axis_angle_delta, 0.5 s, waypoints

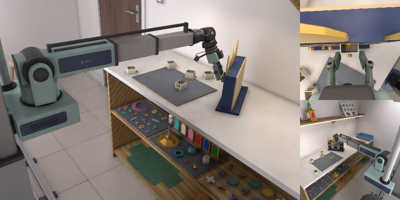R 916 -167 155, 21 -36 -91, -87 -50 0, 53. Base. Camera -218 -1088 801, 52 70 -49, 81 -59 1

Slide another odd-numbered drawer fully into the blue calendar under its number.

position: -0.5 1.0 0.1; rotation: -0.59 -0.81 -0.03 0.3
base: 0.0 0.0 0.0
